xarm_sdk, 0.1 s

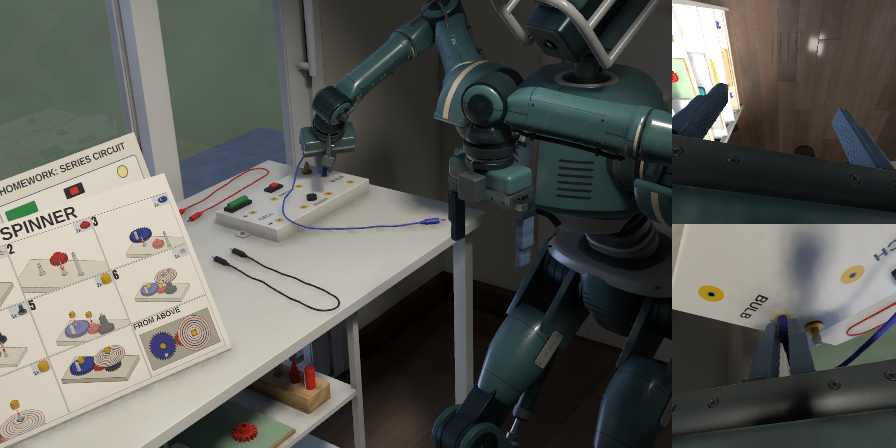R 102 -629 835, -24 -50 -83, 90 -44 1, 11. L 396 131 1006, 0 0 -100, 0 100 0, 110. Base. Camera 1313 989 1615, -55 -72 -41, -78 63 -6
right.set_servo_cartesian([101.5, -628.8, 834.7, 179.2, 33.8, 63.2])
right.set_gripper_position(82)
left.set_servo_cartesian([395.8, 131.2, 1006.1, -179.8, 0.0, -180.0])
left.set_gripper_position(850)
base.move(0.0, 0.0, 0.0)

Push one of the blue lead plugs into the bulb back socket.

right.set_servo_cartesian([100.9, -629.8, 822.8, 179.5, 32.6, 63.4])
right.set_gripper_position(3)
left.set_servo_cartesian([395.9, 129.6, 1006.2, -180.0, 0.0, -180.0])
base.move(-0.1, 0.0, 0.0)
